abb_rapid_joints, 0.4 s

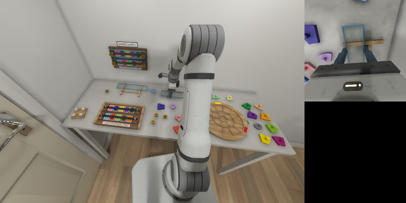R joints 10 31 105 0 43 98, 578 -89 843, 1 0 -100, 95 -30 1, 55. Torso joints 415. Base. Camera 1 138 1444, 65 -10 -75, -15 -99 0
MoveAbsJ [9.8,31.2,105.0,0.0,43.2,97.9], vmax, fine, tool0;
g_MoveTo 55.3;
Set_torso [415.2];
Set_base [0.0,0.0,0.0];

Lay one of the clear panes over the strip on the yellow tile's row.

MoveAbsJ [9.7,29.9,104.5,-0.1,45.0,98.0], vmax, fine, tool0;
g_MoveTo 46.1;
